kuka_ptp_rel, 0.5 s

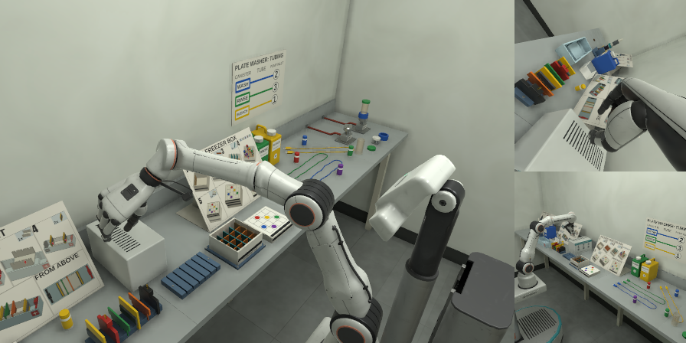R joints -11 22 70 21 72 -121, 723 257 213, 44 5 -90, -2 100 5, 26, tips 21 34 176, 21 99 178, 9 62 105, -14 57 94, -31 56 84. Torso joints 329. Base. Camera -110 707 945, 51 -69 -50, -79 -62 4

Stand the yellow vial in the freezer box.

PTP_REL {A1 -10.85, A2 6.01, A3 -7.10, A4 -4.07, A5 -5.74, A6 11.61}
